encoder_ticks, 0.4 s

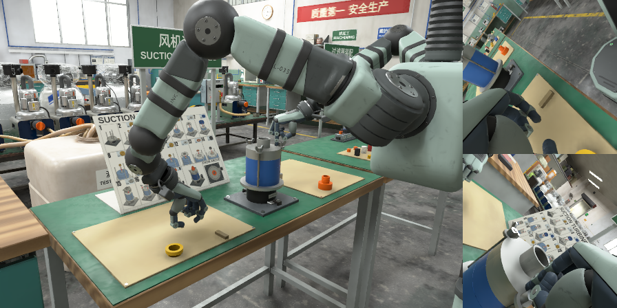R joints 129 34 42 125 9 19 -58, 477 -31 184, 21 22 -95, 65 70 30, 0, tips 18 37 67, 15 39 104, 5 37 62, -8 34 56. L joints 128 38 -16 93 -29 -48 -113, 414 351 57, 0 0 -100, 4 100 0, 15, tips 14 -20 90, 14 -59 92, 6 -37 63, -8 -34 55. Torso joints 744. Base. Camera -164 769 416, 70 -67 -26, -69 -73 1
3516,2440,2528,3473,2149,2259,1387,0,18,37,67,15,39,104,5,37,62,-8,34,56,3508,2484,1863,3108,1720,1504,763,15,14,-20,90,14,-59,92,6,-37,63,-8,-34,55,744,0,0,2048

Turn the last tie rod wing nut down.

3530,2490,2500,3478,2138,2229,1343,0,18,37,67,14,43,105,5,37,62,-8,33,56,3509,2483,1862,3110,1721,1505,763,16,14,-20,91,14,-59,92,6,-37,62,-8,-34,55,744,0,0,2048
